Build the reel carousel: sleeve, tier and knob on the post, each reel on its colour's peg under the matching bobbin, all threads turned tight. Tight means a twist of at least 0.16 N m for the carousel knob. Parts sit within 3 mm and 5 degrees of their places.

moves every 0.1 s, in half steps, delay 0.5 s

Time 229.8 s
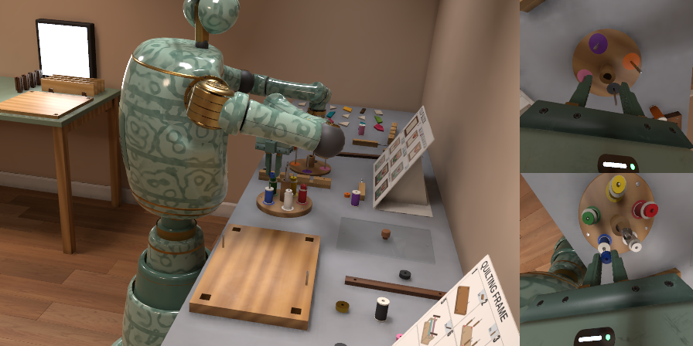C523 R524671648500600501593500463018e555618581 L568681739500600500433500574049e497622754

R498512499 L500524500500500500471
R498512499
R500514500 L498502499
R500516500
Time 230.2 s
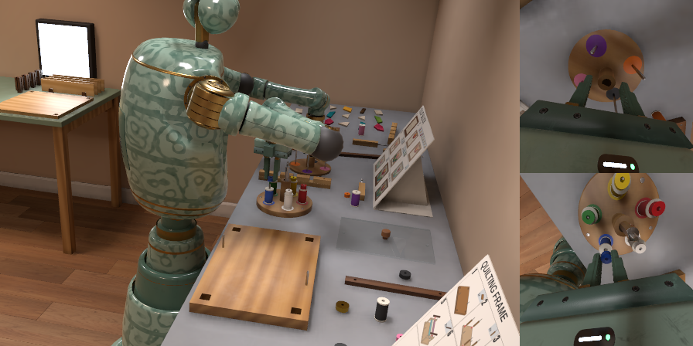C523 R523676648500600500593500463018e554621581 L567689739500600500433500574049e496627752

R498516499
hold
hold
hold
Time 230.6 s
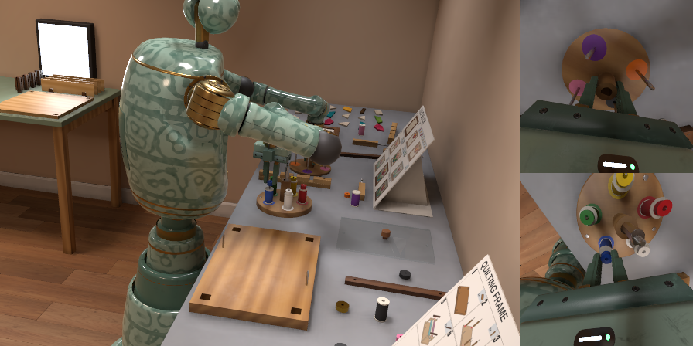C523 R523679648500600501593500463018e553624581 L567693739500600500433500574031e496628751

hold
R500502500499500502515
hold
hold
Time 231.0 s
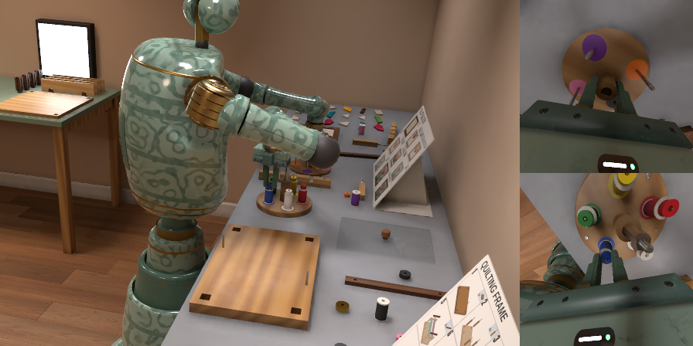C523 R523681648500600501593500463018e552625581 L567693738500600500433500574031e496628751

hold
R500488493 L500486500
R504468483e507482486 L500462500
R512462462500496500500e510476461 L500442500500494500500
R521470432500490500500e509480428 L498438499500480500500
R527482409498486499504e501488401 L499442494500470500500
